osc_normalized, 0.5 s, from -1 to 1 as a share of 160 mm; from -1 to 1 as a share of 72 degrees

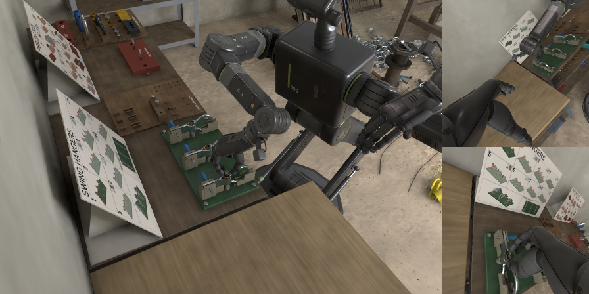R 520 64 86, -1 0 -100, 61 -79 0, 18, tips 15 31 124, 24 63 125, 6 64 125, -10 40 66, -21 40 59. L 326 366 311, 0 0 -100, -87 49 0, 96, tips 15 12 123, 21 -106 124, 4 -106 125, -13 -107 122, -28 -104 102. Base. Camera 999 546 861, -48 -52 -71, -75 67 2

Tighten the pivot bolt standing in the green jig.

[-0.006, -0.016, 0.013, 0.002, 0.003, 0.761, 0.62, 0.000, 0.000, 0.000, 0.000, 0.000, 0.000, 0.000, 0.000, 0.000, 0.000, 0.000, 0.000, -0.003, -0.007, 0.005, 0.000, 0.000, 0.000, 0.000, 0.000, 0.000, -1.00, 0.000, 0.000, 0.000, 0.000, 0.000, 0.000, 0.000, 0.000, 0.000, 0.000, 0.000, 0.000, 0.000, 0.000, 0.000, 0.000, 0.000, 0.000]
